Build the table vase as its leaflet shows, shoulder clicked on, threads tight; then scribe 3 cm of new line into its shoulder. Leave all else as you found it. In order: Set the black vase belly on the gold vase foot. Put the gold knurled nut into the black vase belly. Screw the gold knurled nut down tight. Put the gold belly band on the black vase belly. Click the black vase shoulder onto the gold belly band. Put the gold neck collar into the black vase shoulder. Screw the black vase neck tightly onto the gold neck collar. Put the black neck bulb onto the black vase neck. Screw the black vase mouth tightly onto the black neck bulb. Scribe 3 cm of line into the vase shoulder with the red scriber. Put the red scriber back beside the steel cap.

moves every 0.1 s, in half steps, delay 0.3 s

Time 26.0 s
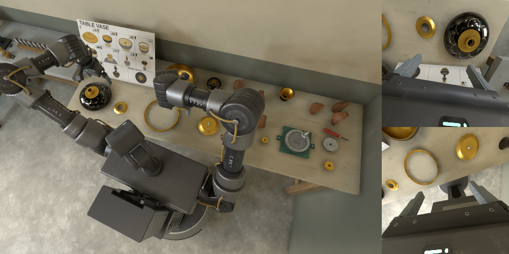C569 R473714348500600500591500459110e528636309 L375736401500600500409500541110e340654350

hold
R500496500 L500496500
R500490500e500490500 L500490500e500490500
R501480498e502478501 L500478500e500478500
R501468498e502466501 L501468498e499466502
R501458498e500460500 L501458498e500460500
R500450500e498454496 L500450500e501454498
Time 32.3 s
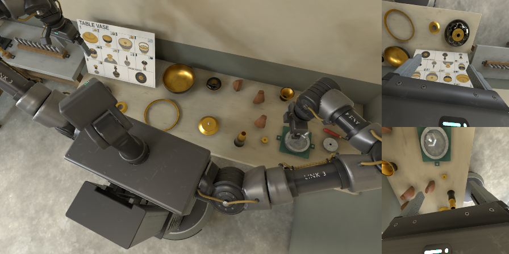C569 R588719325500600500490500400110e607629272 L375681401500600500409500541110e340599350

R500498500
hold
hold
hold
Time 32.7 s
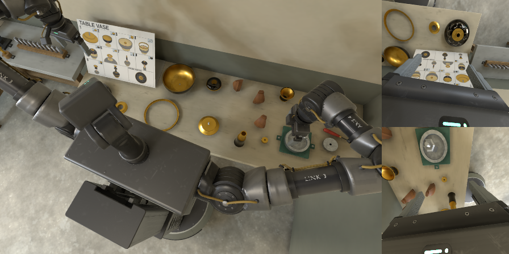C569 R590720324500600500488500401110e608630269 L375681401500600500409500541110e340599350

L503500500501504496500
L506502499501508491500
L508504499502510487500e478516489
L513504499503514482500
L517502500505518476500e467526481
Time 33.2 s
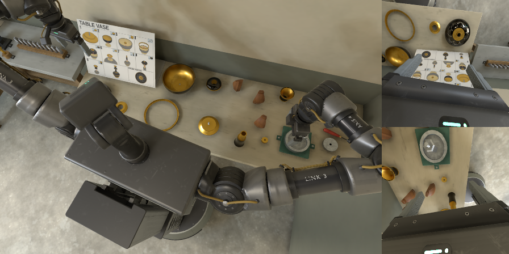C569 R590720324500600500488500401110e608630269 L375681401502600500409501542110e339599349

L522502501506522472500e461534479
L527502500508526469500e457542481
L532502501510528465500e451552482
L536502502513528462500e450562483
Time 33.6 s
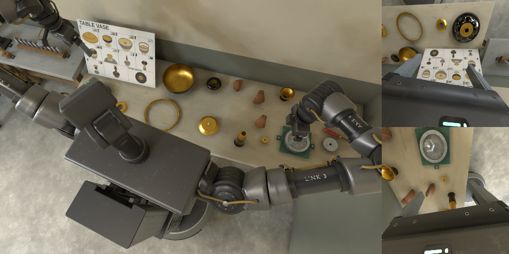C569 R590720324500600500488500401110e608630269 L378682401516599502416513552110e334603347

L538504503514528461500e449574488
L541506505513524458500e452586495
R500500500 L544514507511520458500e455596504
L547524510505512459500e464608518
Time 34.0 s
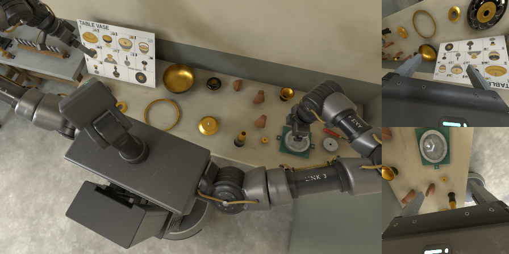C569 R590720324500600500488500401110e608630269 L385682401541591504433527569110e324614343

L554536514497506460500e472622534
L564546517487502463500e488624551
L577556514479502467500e506618564
L592558510474502474500e523612576
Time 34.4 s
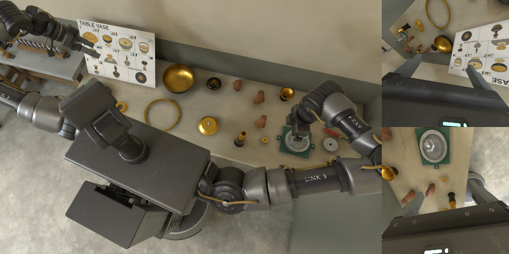C569 R590719324500600500488500401110e608630269 L394686403566575502452540578110e315633344

L605554505471504482500e539604585
L620550496472510487500e558588594
L630542488473514493500e575570601
L636536480477518498500e589552605
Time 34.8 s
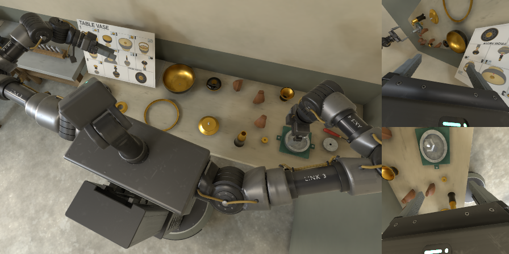C569 R590719324500600500488500401110e608630269 L411697406580559491464560571110e316658357

L637530471481520506500e604534605
L637524461486524512500e616512602
L629520455491524519500e622492591
L619518453496524522500e628474583
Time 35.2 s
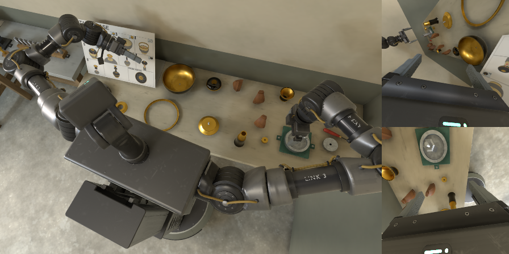C569 R590719324500600500488500401110e608630269 L438706403581552471474574562110e331673377

L604518452503524527500e632454574
L587518455508522530500e630440560
L574518460512518534500e627426546
L558520468518516536500e622418532
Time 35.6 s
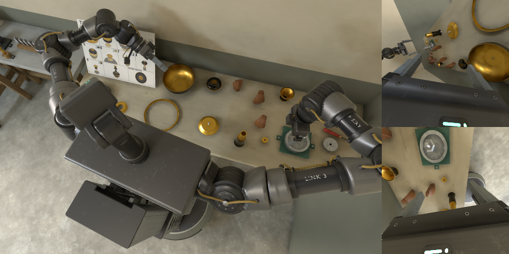C569 R590720324500600500488500401110e608630269 L464710394566560455475574562110e356673397

L545520479523512536500e619412517
L533518489525510533500e608412505
L522514501528506533500e602410493
L512510511529504531500e593416484
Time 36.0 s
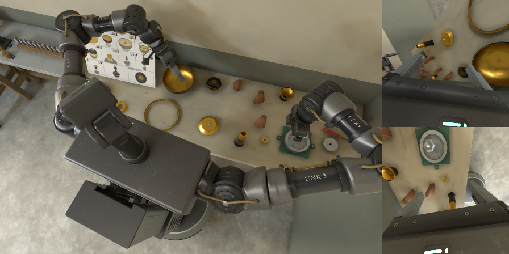C569 R590720324500600500488500401110e608630269 L478714386543578455467561572110e382659407

L507506518530502530500e585424478
L502502524531502525500e574428473
L498498526528500523500e564432470
L496494526526498519500e554442470
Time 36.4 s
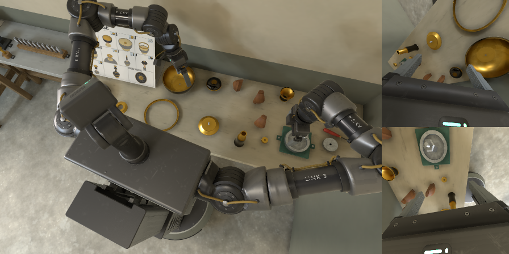C569 R590720324500600500488500401110e608630269 L482717387522593470459537583110e404641406

L496492526523498516500e546452471
L494492525521498513500e539462474
L495492521517498510500e528470478
L497492515512500507500e522478484
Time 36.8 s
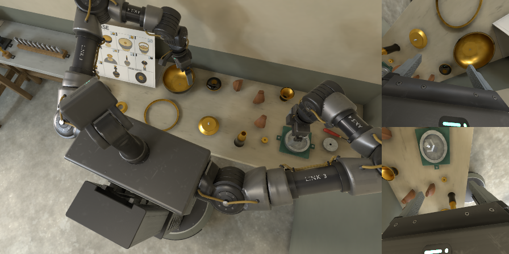C569 R590720324500600500488500401110e608630269 L482717392507599489454513588110e417627400

L499496509506500505500
hold
hold
hold
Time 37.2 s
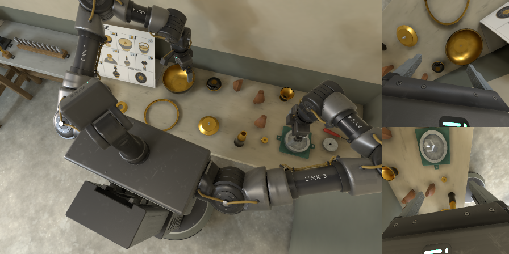C569 R590720324500600500488500401110e608630269 L482715396500600499453501589110e424621396

L498504499
L498512499500500500460
L500530500500500500460
L500550500500500500460
L500574500500500500460
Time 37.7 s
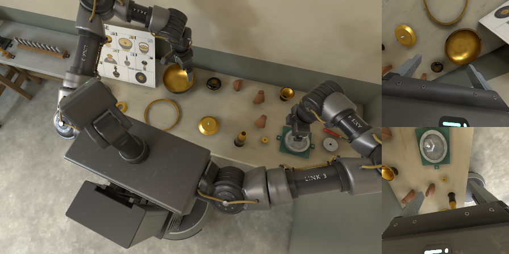C569 R590720324500600500488500401110e608630269 L481715396500600500453500588110e424621395

L500590500500500500460e516558519
L500598500500500500460e520564517
L500596500e519564514
L498582499501500498500
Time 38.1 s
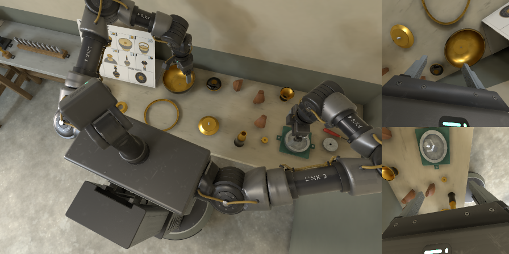C569 R590720324500600500488500401110e608630269 L481725396500600500453500588078e426627398

L498562499
L498538499
L500520500
L499508502
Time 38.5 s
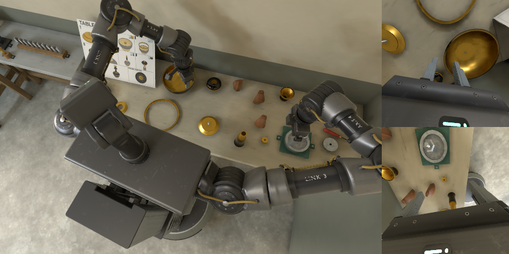C569 R590720324500600500488500401110e608630269 L481746396500600500453500588038e431643401

hold
hold
hold
L501504498
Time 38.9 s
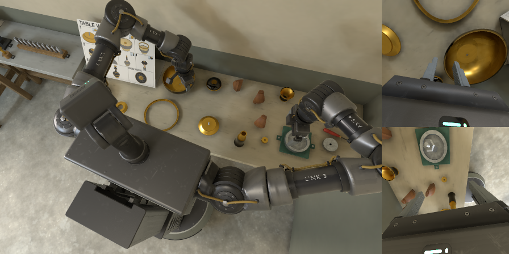C569 R590720324500600500488500401110e608630269 L481750396500600500453500588038e431645402

L500512497
L500530497
L500542497
L500546497
L498538499
